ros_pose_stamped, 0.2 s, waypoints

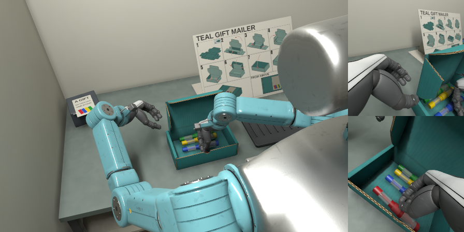R 477 88 883, -27 15 -95, 96 2 -27, 0, tips 16 43 122, 20 54 124, 4 54 124. L 577 221 969, -19 -68 -70, -97 24 3, 34, tips 16 -22 124, 21 -71 125, 4 -71 125. Base. Camera -176 325 1666, 73 -16 -67, -28 -96 -7
right_pose: {position: {x: 0.4773, y: 0.0879, z: 0.8826}, orientation: {x: -0.698, y: -0.699, z: 0.043, w: 0.152}}
right_gripper: {position: 0.0000}
right_thumb: {thumb_x: 0.0156, thumb_y: 0.0435, thumb_z: 0.1219}
right_index: {index_x: 0.0204, index_y: 0.0539, index_z: 0.1243}
right_middle: {middle_x: 0.0038, middle_y: 0.0535, middle_z: 0.1240}
left_pose: {position: {x: 0.5770, y: 0.2213, z: 0.9695}, orientation: {x: 0.574, y: -0.723, z: 0.227, w: 0.310}}
left_gripper: {position: 0.0341}
left_thumb: {thumb_x: 0.0157, thumb_y: -0.0218, thumb_z: 0.1242}
left_index: {index_x: 0.0212, index_y: -0.0708, index_z: 0.1253}
left_middle: {middle_x: 0.0043, middle_y: -0.0711, middle_z: 0.1250}
base: {forward: 0.0000, left: 0.0000, turn_left: 0.000}

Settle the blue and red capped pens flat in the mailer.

right_pose: {position: {x: 0.4850, y: 0.0876, z: 0.8833}, orientation: {x: -0.701, y: -0.695, z: 0.045, w: 0.154}}
right_gripper: {position: 0.0065}
right_thumb: {thumb_x: 0.0147, thumb_y: 0.0355, thumb_z: 0.1244}
right_index: {index_x: 0.0208, index_y: 0.0576, index_z: 0.1251}
right_middle: {middle_x: 0.0038, middle_y: 0.0571, middle_z: 0.1252}
left_pose: {position: {x: 0.5774, y: 0.2209, z: 0.9688}, orientation: {x: 0.574, y: -0.723, z: 0.227, w: 0.310}}
left_gripper: {position: 0.0351}
left_thumb: {thumb_x: 0.0154, thumb_y: -0.0210, thumb_z: 0.1242}
left_index: {index_x: 0.0211, index_y: -0.0709, index_z: 0.1251}
left_middle: {middle_x: 0.0043, middle_y: -0.0714, middle_z: 0.1249}
base: {forward: -0.0001, left: 0.0001, turn_left: 0.000}
